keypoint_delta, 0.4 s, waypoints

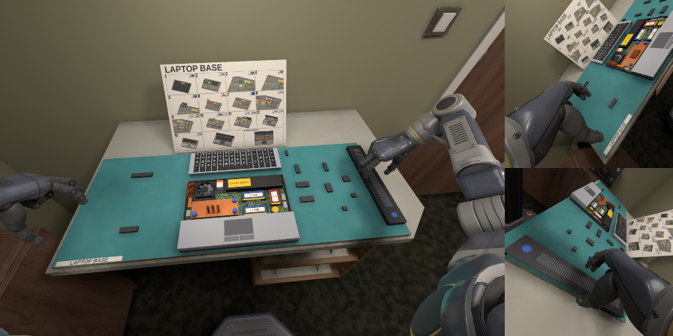R 390 524 433, 0 100 0, -100 0 -9, 59, tips 15 9 125, 24 84 126, 6 84 125, -10 40 66, -22 39 60. L -383 386 203, 0 100 0, -34 0 -94, 80, tips 14 1 125, 24 -94 126, 7 -95 125, -10 -40 66, -21 -39 60. Base. Camera 1429, 0 76 65, 100 0 0

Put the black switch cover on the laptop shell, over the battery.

R498522498496501500505501501t500500500i500500500m500500500r500500500l501500499 L500500500t500500500m500500500l500500500
